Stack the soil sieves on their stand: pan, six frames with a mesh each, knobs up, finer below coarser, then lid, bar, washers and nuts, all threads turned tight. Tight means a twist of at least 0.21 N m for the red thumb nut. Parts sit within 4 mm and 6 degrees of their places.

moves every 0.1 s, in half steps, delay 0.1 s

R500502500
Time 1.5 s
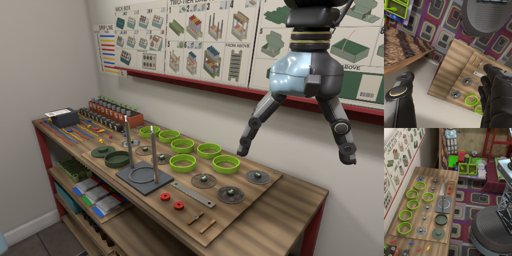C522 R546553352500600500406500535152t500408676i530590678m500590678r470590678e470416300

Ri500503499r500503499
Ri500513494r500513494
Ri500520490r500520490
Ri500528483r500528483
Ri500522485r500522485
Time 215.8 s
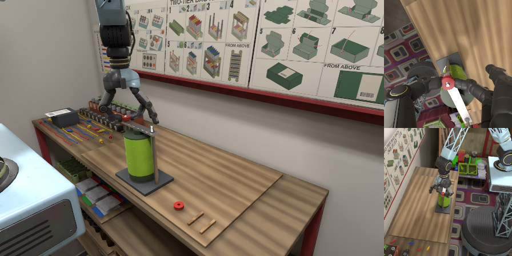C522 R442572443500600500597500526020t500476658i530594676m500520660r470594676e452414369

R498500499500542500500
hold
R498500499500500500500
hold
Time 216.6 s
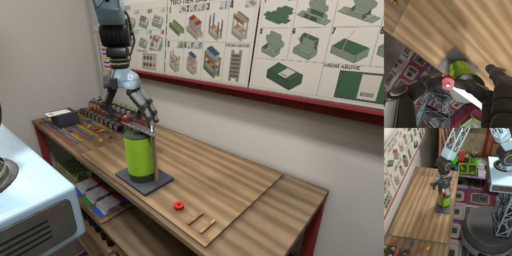C522 R442572443500600500599500489021t500476658i530594676m500521660r470594676e448413370

R498500499500488500500m500500499
R500502497500480500500t500499500
R500502497500464500500t500499499m500500499
R500502500498438499500t500495500i500504498m500503499r500504498
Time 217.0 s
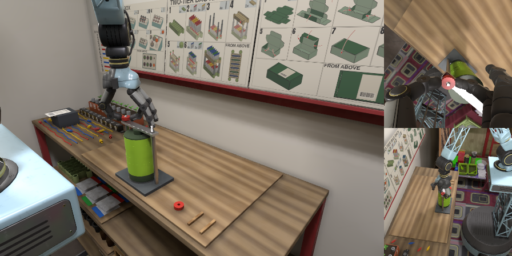C522 R441571442500600500600500498025t500475658i530594676m500523661r470594676e448413369

R500502500500414500500m500504499e537508492
R500502500500404500500
R501502498500402500500t500499500
R500502500500402500500t500501500i500511494m500499500r500511494e550512491
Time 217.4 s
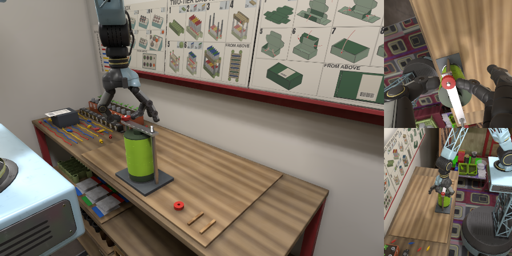C522 R441571442500600500584500554032t500471658i530597674m500527660r470598674e455415368

R500504500500402500500i500514492r500518490
R502504501500404500500i500520488r500516490
R500502500500404500500i500513492r500513491
R500502500500402500500i500509494r500510492e554522489
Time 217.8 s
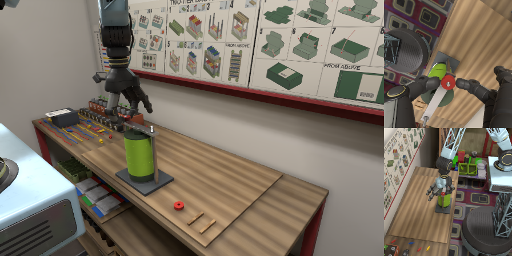C522 R441571442500600500525500597031t500472658i530611667m500526660r470613666e465418367

R501502498499402502500i500507494
R501504498497404500500i500506495r500505496
R500502500500404500500r500503498e552526495
R499502502500404500500
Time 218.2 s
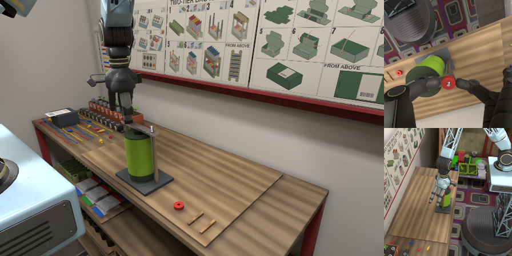C522 R442571442500600500453500588031t500472658i530622659m500526660r470623658e477424366

R501504498500406500500e553532493
R500504500500408500500
R500502500500408500500
R500502500500408500500e551538494
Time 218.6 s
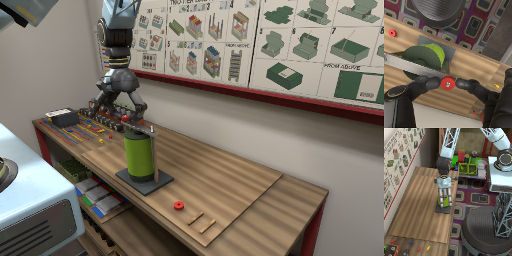C522 R441571442500600500406500535030t500472658i530625657m500526660r470625657e489431365

R500504500500408500500
R500504500500410500500
R500502500500412500500e544540497
R500502500500412500500
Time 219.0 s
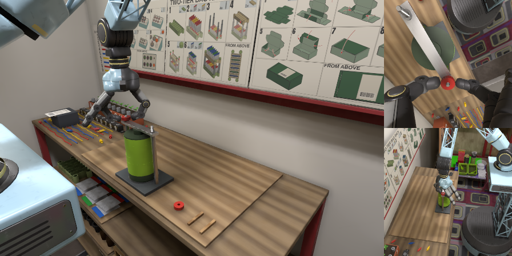C522 R441571442500600500406500466030t500472658i530625657m500526660r470624657e499439364

R500504500500412500500e538542498
R498504499500412500500
R500502500501412498500e534542500
R500502500501414498500
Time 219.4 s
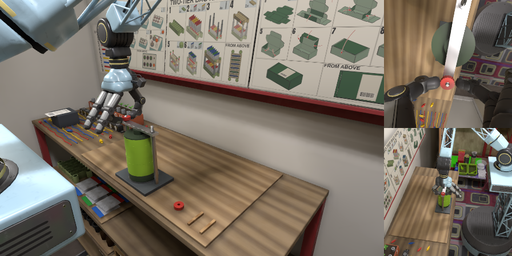C522 R441571442500600500448500415030t500472658i530625657m500526660r470624657e508449364

R500504500500416500500
R497502500500440500500
R500502500500476500500
hold
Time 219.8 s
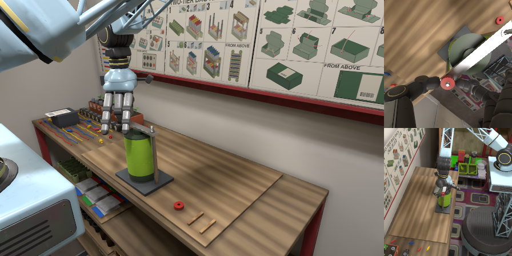C522 R441571442500600500504500400030t500472658i530625657m500526660r470624657e514457364

hold
R500502500500504500500e501502498
R500502500500510500500t500504500m500496500
R500502500500518500500t500505500m500495500
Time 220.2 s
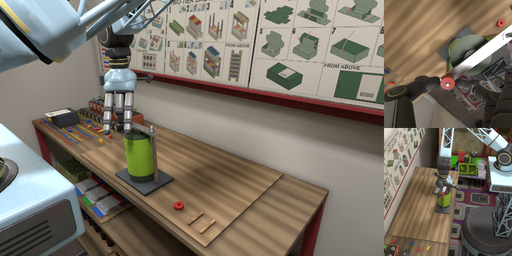C522 R441571442500600500505500400030t500472658i530625657m500526660r470624657e514457364

R498502499500528500500
R498502499500552500500t500499500m500495500
R500502500500576500500t500501498i500499501m500496498e472462498
R500502500500586500500t500506496i500494505m500489494r500496503
